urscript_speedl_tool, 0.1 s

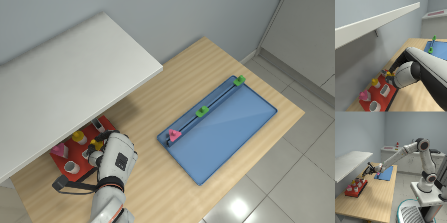R -235 631 213, -64 66 38, 51 0 86, 1, tips 22 50 177, 22 82 178, 9 64 91, -15 60 82, -31 59 74. Base. Camera 839, -2 89 46, 100 2 0

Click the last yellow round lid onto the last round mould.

speedl(in_tool([0.088, -0.174, 0.111, 0.09, 0.01, -0.14]), a=5)
rq_move(255)
set_thumb([0.000, 0.000, 0.000])
set_index([0.000, 0.000, 0.000])
set_middle([0.000, 0.000, 0.000])
set_ring([0.000, 0.000, 0.000])
set_little([0.000, 0.000, 0.000])
set_base([0.000, 0.000, 0.00])
